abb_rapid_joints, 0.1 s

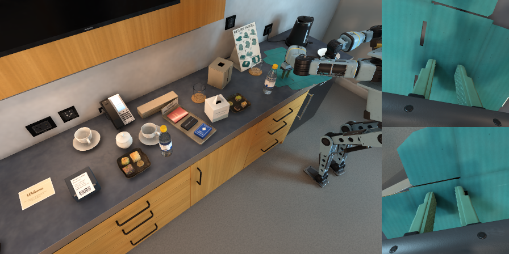R joints 99 17 -94 95 71 -82 85, 457 -28 15, 1 0 -100, 10 100 0, 30. L joints 104 42 -97 87 80 -74 42, 545 251 15, 0 -1 -100, 10 100 -1, 30. Torso joints 397. Base. Camera -323 1529 1082, 56 -32 -76, -49 -87 0
T_ROB_R: MoveAbsJ [99.1,17.1,-94.1,95.0,71.2,-82.4,85.3], vmax, fine, tool0;
T_ROB_R: g_MoveTo 29.7;
T_ROB_L: MoveAbsJ [104.0,41.6,-96.7,87.4,80.4,-73.6,42.3], vmax, fine, tool0;
T_ROB_L: g_MoveTo 30.0;
Set_torso [397.0];
Set_base [0.0,0.0,0.0];

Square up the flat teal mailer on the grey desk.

T_ROB_R: MoveAbsJ [99.0,16.8,-94.2,95.2,71.5,-82.9,85.7], vmax, fine, tool0;
T_ROB_R: g_MoveTo 30.0;
T_ROB_L: MoveAbsJ [104.1,41.8,-96.5,87.3,80.6,-73.6,41.9], vmax, fine, tool0;
T_ROB_L: g_MoveTo 30.4;
